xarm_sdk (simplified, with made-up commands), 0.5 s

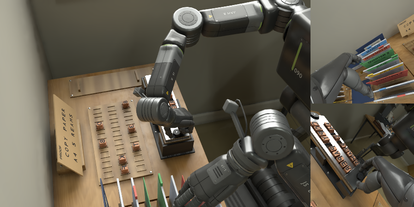R 450 -102 94, 0 1 -100, -97 -23 0, 30, tips 15 24 124, 24 69 126, 6 69 125, -10 40 66, -21 39 60. L 551 231 324, -1 0 -100, -100 0 1, 96, tips 15 12 123, 21 -106 124, 4 -106 125, -13 -107 122, -28 -104 102. Base. Camera 777 508 1015, -25 -61 -75, -93 37 1
right.set_servo_cartesian([450.2, -101.9, 94.3, 179.9, 0.8, -76.6])
right.set_gripper_position(263)
right.move_thumb(14.8, 24.4, 123.9)
right.move_index(23.5, 69.2, 125.7)
right.move_middle(6.4, 69.1, 125.2)
right.move_ring(-10.1, 40.1, 66.0)
right.move_little(-21.5, 38.8, 59.5)
left.set_servo_cartesian([551.4, 230.6, 324.0, 179.7, -0.1, -90.0])
left.set_gripper_position(850)
left.move_thumb(15.1, 12.0, 123.1)
left.move_index(21.1, -105.7, 124.2)
left.move_middle(4.0, -106.2, 125.3)
left.move_ring(-12.5, -106.9, 121.5)
left.move_little(-28.1, -104.4, 102.2)
base.move(0.0, 0.0, 0.0)

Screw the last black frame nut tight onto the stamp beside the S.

right.set_servo_cartesian([449.6, -102.5, 94.5, 180.1, -0.1, -10.0])
right.set_gripper_position(265)
right.move_thumb(14.6, 24.3, 123.8)
right.move_index(24.1, 69.0, 125.7)
right.move_middle(6.4, 69.0, 125.2)
right.move_ring(-10.1, 40.2, 66.2)
right.move_little(-21.4, 39.1, 59.6)
left.set_servo_cartesian([551.1, 230.9, 324.2, 179.7, -0.1, -90.0])
